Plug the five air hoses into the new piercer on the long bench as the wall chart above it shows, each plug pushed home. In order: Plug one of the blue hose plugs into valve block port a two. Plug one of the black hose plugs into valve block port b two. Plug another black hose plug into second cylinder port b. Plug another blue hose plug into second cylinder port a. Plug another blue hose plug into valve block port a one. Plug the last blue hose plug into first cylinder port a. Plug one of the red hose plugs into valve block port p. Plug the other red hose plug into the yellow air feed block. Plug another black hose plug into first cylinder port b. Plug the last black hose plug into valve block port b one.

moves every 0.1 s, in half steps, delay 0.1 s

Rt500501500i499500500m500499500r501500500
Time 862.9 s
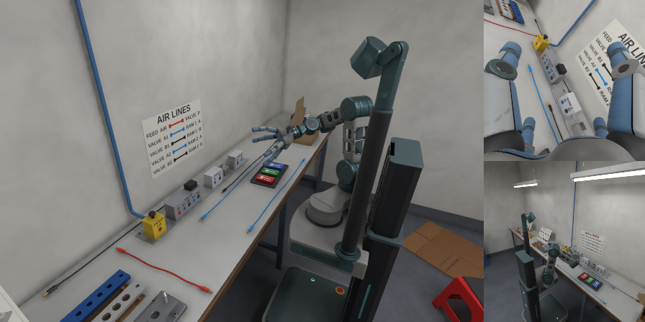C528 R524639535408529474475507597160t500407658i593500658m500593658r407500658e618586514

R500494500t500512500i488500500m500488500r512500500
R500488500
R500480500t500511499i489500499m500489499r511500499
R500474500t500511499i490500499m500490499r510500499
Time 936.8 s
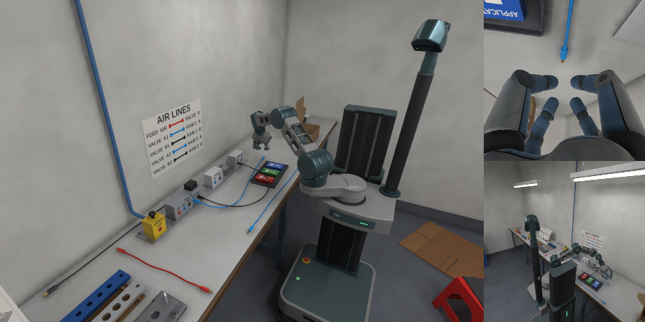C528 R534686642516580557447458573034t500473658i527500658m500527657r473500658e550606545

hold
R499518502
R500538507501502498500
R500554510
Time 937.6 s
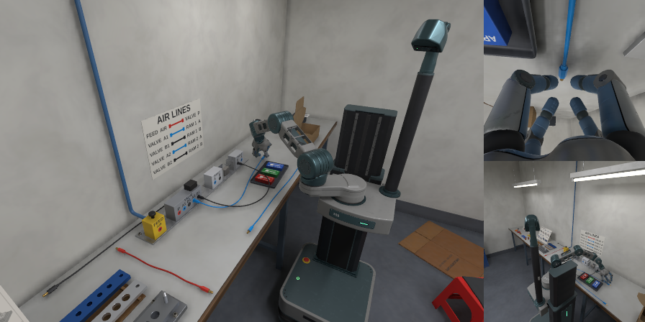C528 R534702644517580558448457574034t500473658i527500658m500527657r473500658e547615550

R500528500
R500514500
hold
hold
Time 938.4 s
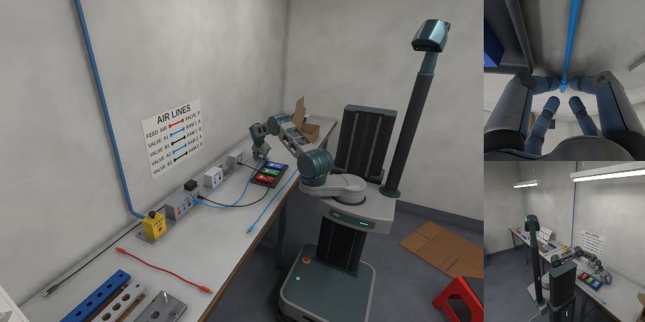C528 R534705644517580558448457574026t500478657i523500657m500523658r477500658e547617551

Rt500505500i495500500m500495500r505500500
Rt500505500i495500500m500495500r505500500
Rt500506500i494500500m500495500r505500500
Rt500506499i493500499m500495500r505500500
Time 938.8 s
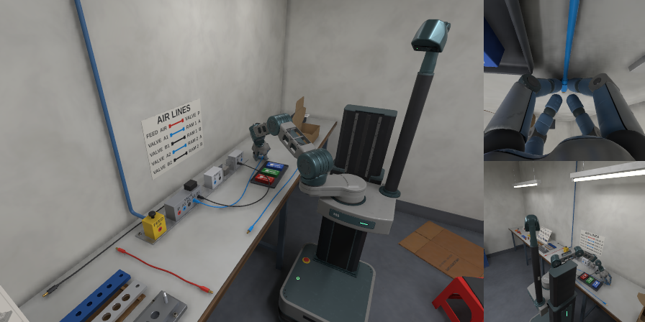C528 R534705644517580558448457574015t500483658i519500659m500517658r483500658e547617551

Rt500507499i492500499m500495500r505500500
Rt500508499i491500498m500495500r505500500
Rt500508499i490500498m500495500r505500500
Rt500510498i489500497m500494500r506500500
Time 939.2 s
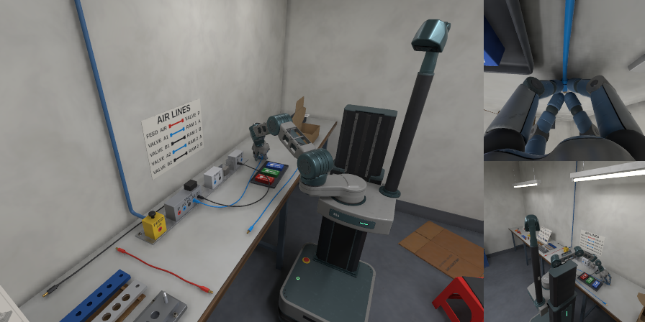C528 R534705644517580558448457574008t500485660i519500660m500512658r488500658e547617551

Ri488500496m500494499r506500499
Rt500510495i485500493m500492496r508500496
Rt500525485i464500478m500471481r529500481
Rt500536474i448500458m500456462r544500462
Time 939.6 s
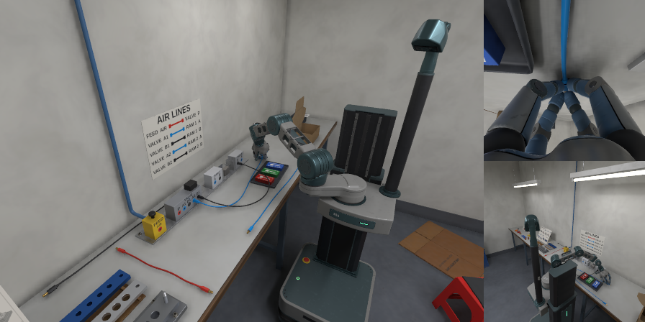C528 R534705644517580558448457574003t500488660i518500661m500510658r490500659e547617551

Rt500540468i443500447m500452452r549500451
hold
Ri447500450r548500452
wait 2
R500490500498498499500
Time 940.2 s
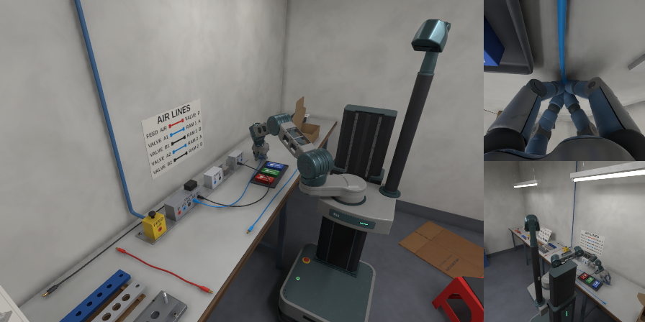C528 R534705644517580558448457574000t500488660i515500659m500507657r491500658e547617551

R502472501498496499500
R504448498500494500500
R507428493502490501500
R515414486500484500500
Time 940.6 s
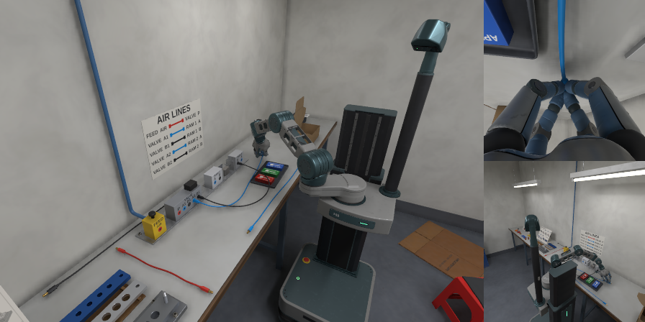C528 R534698644515580558446458572000t500488660i515500659m500507657r491500658e549613550

R524406480500476500500
R534402473500468500500
R539402466498464499500
R539408462497462500500
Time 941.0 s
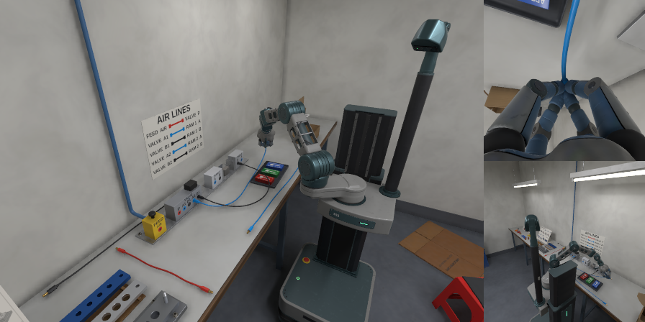C528 R539678639504580561433457560000t500488660i515500659m500507657r491500658e558598540

R534418463497460500500
R525428461498460499500
R515440464498460499500
R503458468497460500500
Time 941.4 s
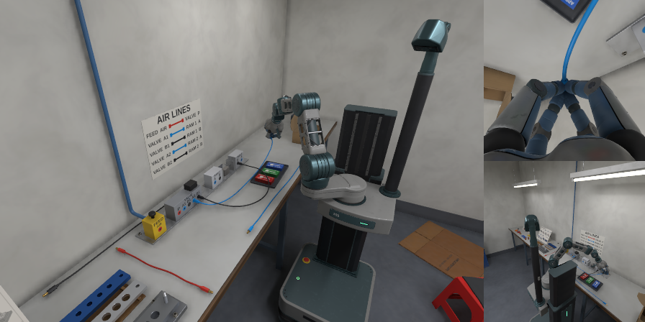C528 R545661631487580559418458539000t500488660i514500659m500507657r491500658e570586528

R494476471497460500500
R480496476497460500500
R466514479498460499500
R453532484498460499500
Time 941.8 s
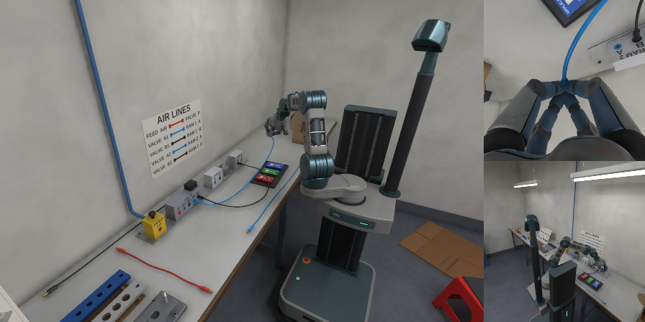C528 R542657624471581552410459515000t500488660i514500659m500507657r491500658e575583524

R443548487499460502500
R435562488499460502500
R429570489498460499500e483540549
R430572492498464499500e480540552
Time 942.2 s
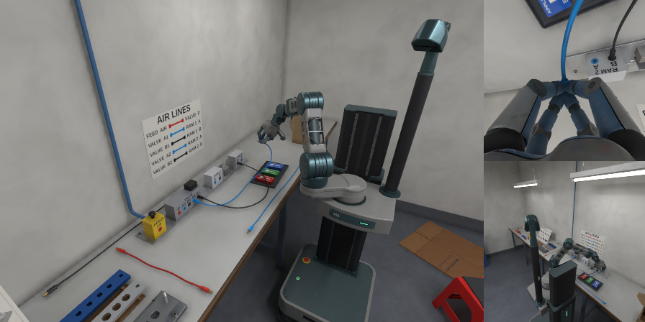C528 R529668621458581541410459489000t500488660i514500659m500507657r491500658e575586531

R437568492500468500500e480542549
R451554497499476502500e485530538
R463538496499484502500e488524528
R482520497500492500500
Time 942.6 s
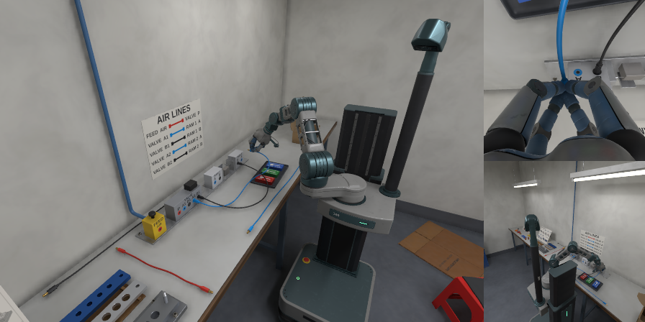C528 R516682620451582530414459470000t500488660i514500659m500507657r491500658e570595542

hold
R500500500
hold
hold
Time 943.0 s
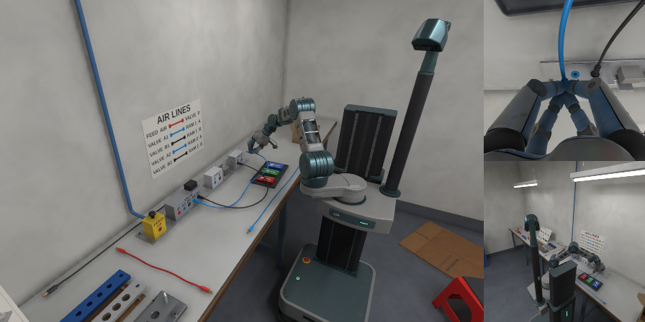C528 R515683620450582529414459468000t500488660i514500659m500507657r491500658e570596543

Rt500539471m500477481r526500480
Rm500509500r491500500
hold
Rm500509501
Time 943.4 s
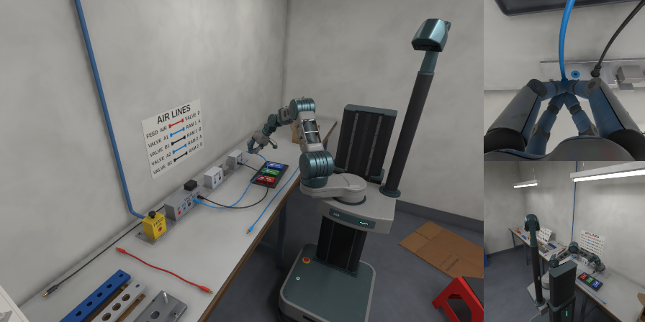C528 R515683620450582529414459468004t500488660i514500660m500511657r488500657e570596543

Rr496500500
hold
hold
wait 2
R496522492502500501500
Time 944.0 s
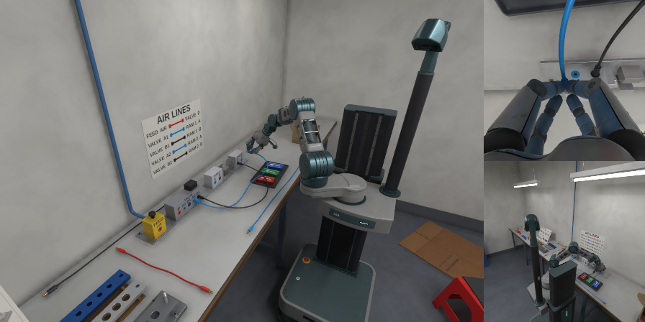C528 R515683620450582529414459468011t500488660i514500660m500518658r482500657e570596543

R490542483500502503500
R485554480502504504500
R484554481502506504500
R480542491502504501500
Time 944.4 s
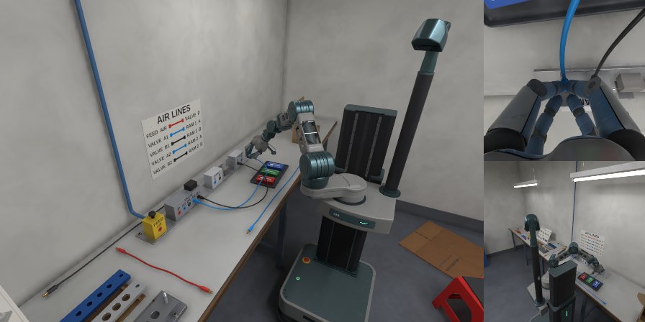C528 R513691617449580531415458469011t500488660i514500660m500518658r482500657e568598543

R478526499
R481510506
R485502507
R488498506
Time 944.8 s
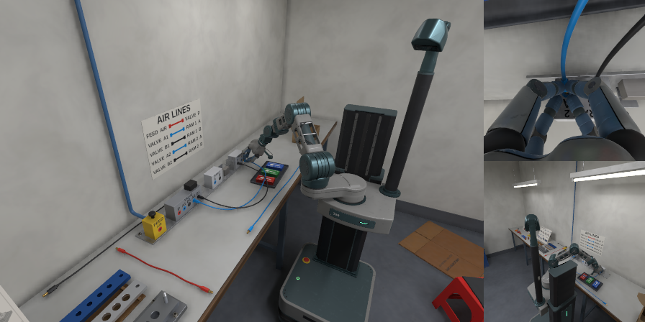C528 R509696617449580532414458470011t500488660i514500660m500518658r482500657e565601544

R488500506
R491500506
R489498505
hold
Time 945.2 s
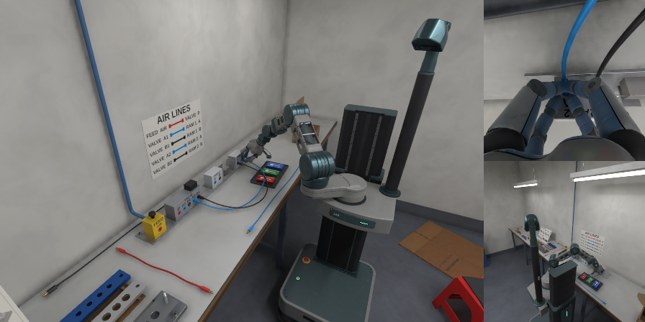C528 R507696618450580532414458471011t500488660i515500660m500518658r482500657e564602545

hold
hold
Rm500491500r508500500
hold
hold
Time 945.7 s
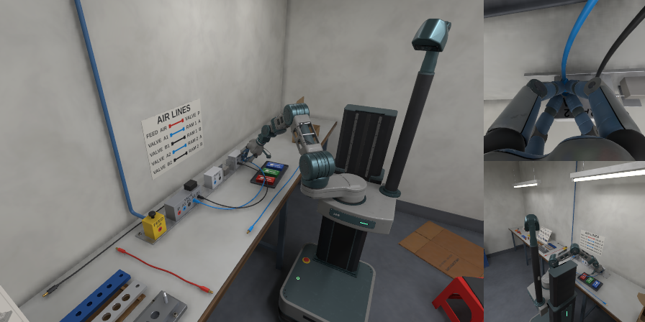C528 R507696618450581532414458471007t500488660i515500660m500514658r486500658e564602545

hold
Rm500498499
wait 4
R485496507
R478496511
R476496513
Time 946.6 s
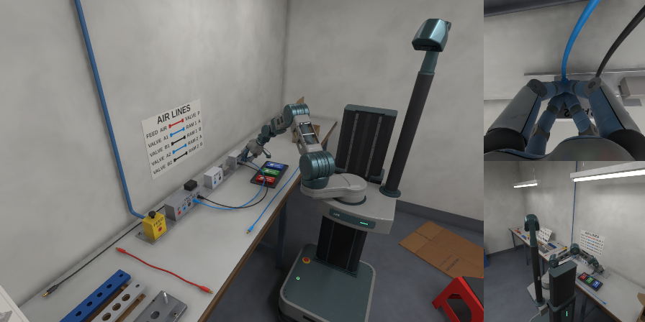C528 R506696618450581532414458471004t500488660i515500660m500511658r488500658e563603546

R472494515
R468494514
R471496514
R471494514
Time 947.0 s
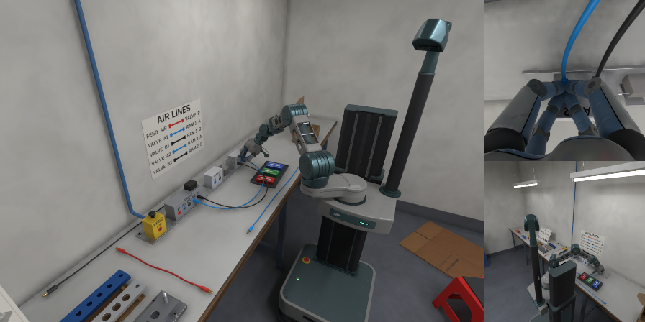C528 R504696619451582531413459472003t500488660i515500660m500510658r488500658e562603547

Rm500498499
hold
Rm500497499
R474494513m500498500
R483494507m500499500
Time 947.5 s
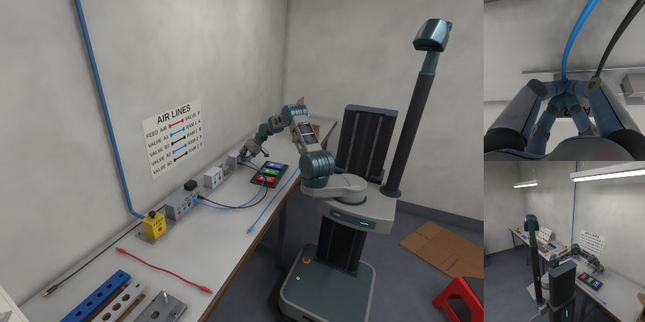C528 R504696619452582530413459472003t500488660i515500660m500510658r488500658e562604547

R493496503
R501498498
R505498496
R508498496
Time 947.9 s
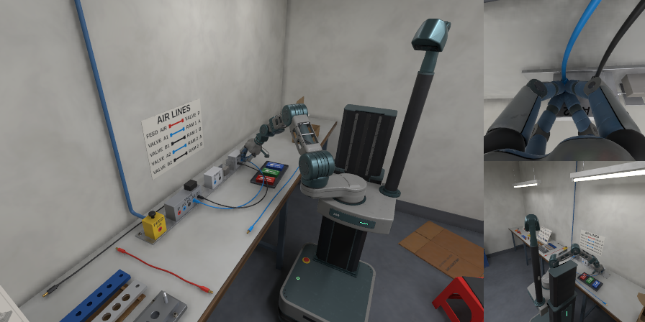C528 R504696619450580532414458471003t500488660i515500660m500511658r488500659e563603546

hold
hold
R503498500t500531480i456500466
R500498500t500511495i483500492m500499500r501500500
Rt500499500i501500500m500501500r499500500
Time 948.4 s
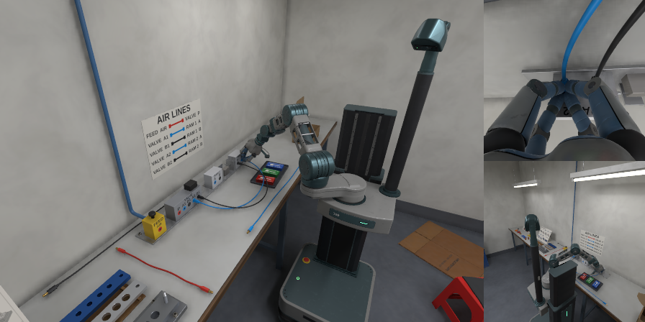C528 R504696619449580532414457470003t500488660i515500660m500511658r488500659e563603546

Rt500497500i503500500m500503500r497500500
R507498497t500495499i505500499m500505499r495500499
R515494493t500484497i513500497m500517499r484500499
R520484489500498500500t500484496i515500496r487500499
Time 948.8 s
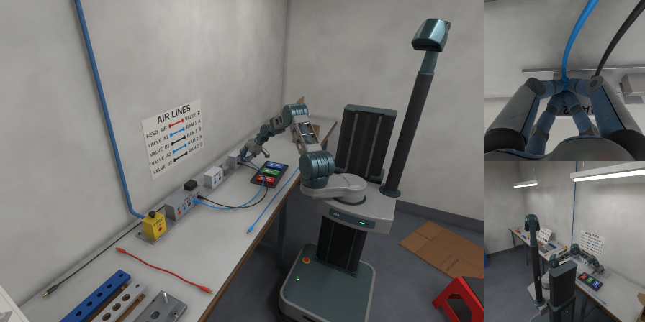C528 R505696619449580532414458470009t500485660i518500660m500513658r485500658e563603546

R522474486500494500500t500492498i507500498m500510500r492500499
R521466478500492500500t500499500i500500499m500503500
R518460468500490500500t500503501i497500501
R510466455500482500500
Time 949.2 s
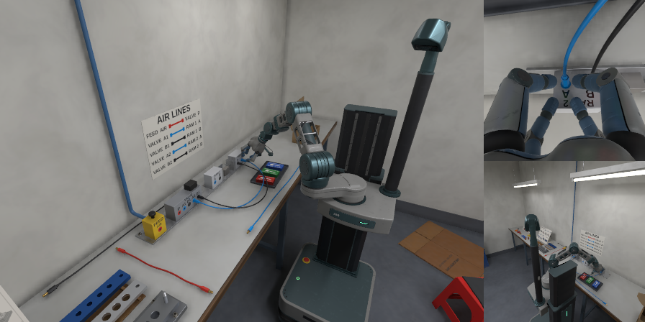C528 R509691616448580531415458468036t500471657i529500657m500527657r473500657e567599542

R503476443498476499500i498500500
R495486428498470499500i499500500
R491490413498466499500
R490494400498462499500
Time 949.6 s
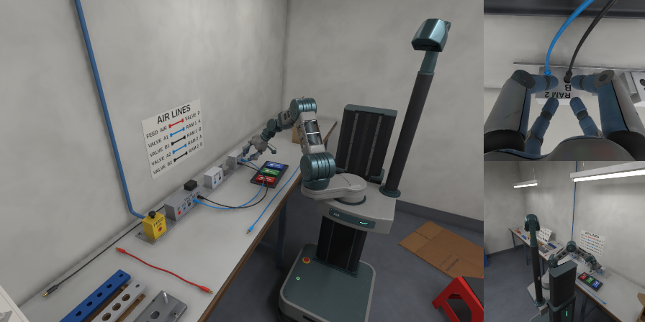C528 R510685604444580522421458454034t500474658i527500657m500527657r473500657e570594536

R491494395500462500500
R490496390498462499500
R492496389498462499500
R494496391498462499500
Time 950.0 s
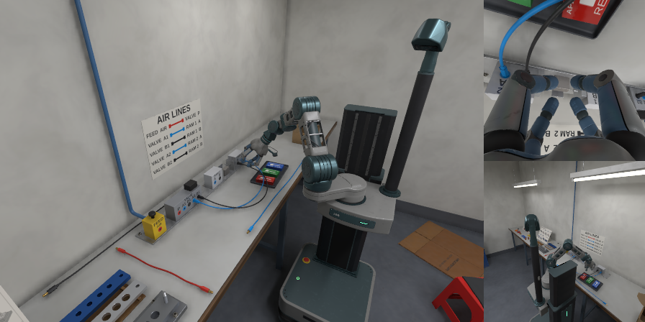C528 R508684581441580506436459435034t500474658i527500658m500527657r473500657e571590528

R494496391498462499500
R497498390498462499500
R497498390498462499500
R498500391498462499500
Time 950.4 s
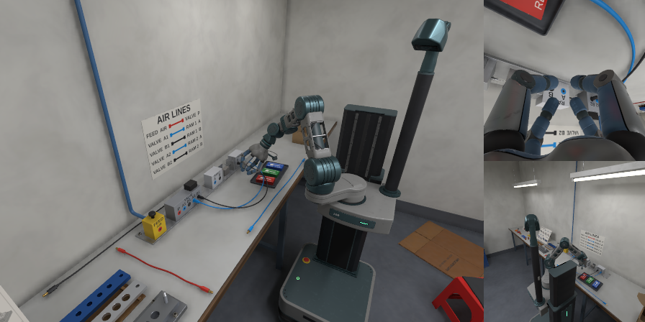C528 R507683557442581490456459420034t500474658i527500658m500527657r473500657e572587519

R500500390500460500500
R502502389501460498500
R504502390500462497500
R506502391498462499500
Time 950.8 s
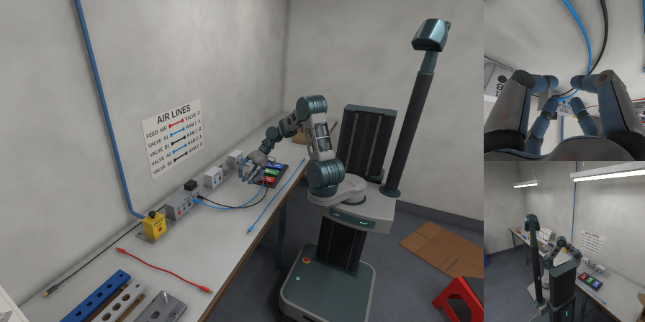C528 R507683534447581475480459411034t500474658i527500658m500527657r473500657e572585510

R506502391500460500500
R508502391500460500500
R510504392500462497500
R511504398500462497500
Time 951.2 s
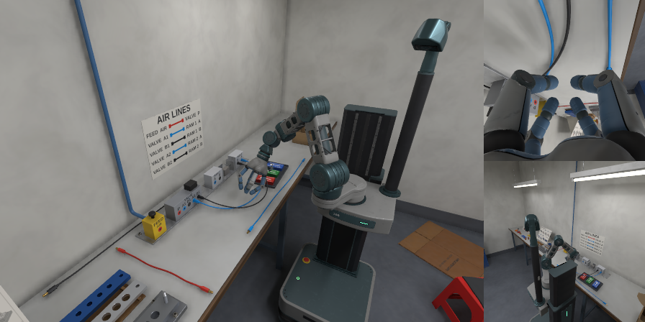C528 R508684510457582461506460409034t500474658i527500658m500527657r473500657e572583502

R510504402500464500500
R509504411500468500500
R508504423500470500500
R507502434500474500500
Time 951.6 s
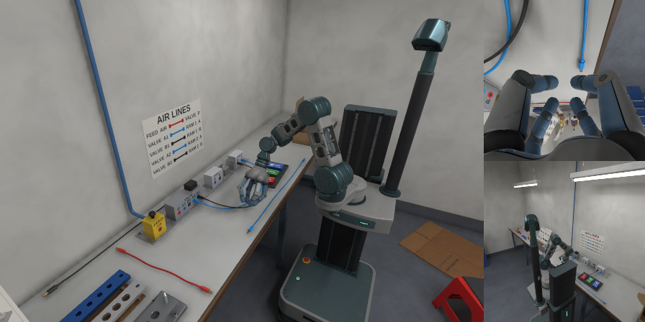C528 R511685489469582452529460413034t500474658i527500658m500527657r473500657e571583494

R508502444500480500500
R505502455500484500500
R504502466498488499500
R503502482498492499500
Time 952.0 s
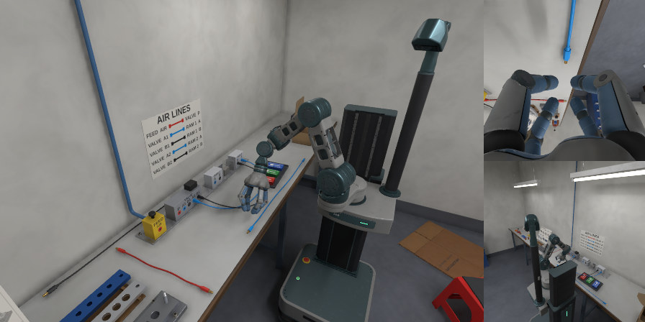C528 R512685476478582448543460419034t500474658i527500658m500527657r473500657e570583490

R501500496
hold
hold
R500518500
